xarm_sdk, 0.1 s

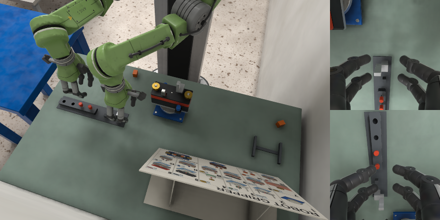R 484 -217 929, 0 2 -100, -100 -1 0, 26, tips 19 -22 146, 18 21 146, -18 21 146, -18 -21 146. L 515 -46 910, 0 1 -100, 100 0 0, 48, tips 18 32 147, 18 -32 147, -18 -32 147, -18 32 147. Base. Camera 834 206 1603, -46 -15 -88, -30 95 -1
right.set_servo_cartesian([484.2, -217.1, 928.8, -179.8, 0.9, -89.4])
right.set_gripper_position(178)
right.move_thumb(18.6, -21.8, 146.4)
right.move_index(18.4, 20.7, 146.0)
right.move_middle(-18.4, 21.1, 145.9)
right.move_ring(-18.4, -20.6, 145.9)
left.set_servo_cartesian([515.2, -46.4, 909.9, -179.8, -0.8, 90.2])
left.set_gripper_position(324)
left.move_thumb(18.2, 32.0, 146.9)
left.move_index(18.4, -32.0, 146.7)
left.move_middle(-18.4, -31.8, 146.7)
left.move_ring(-18.4, 31.7, 146.5)
base.move(0.0, 0.0, 0.0)

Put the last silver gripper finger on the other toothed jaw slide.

right.set_servo_cartesian([496.1, -261.8, 915.0, -179.6, 0.3, -89.4])
right.set_gripper_position(192)
right.move_thumb(18.6, -22.3, 146.6)
right.move_index(18.4, 21.9, 146.2)
right.move_middle(-18.4, 22.4, 146.1)
right.move_ring(-18.4, -21.6, 146.1)
left.set_servo_cartesian([507.7, -85.9, 896.3, -180.1, -0.1, 90.2])
left.move_thumb(18.2, 32.1, 146.9)
left.move_ring(-18.4, 31.8, 146.5)
base.move(-0.1, 0.0, 0.0)
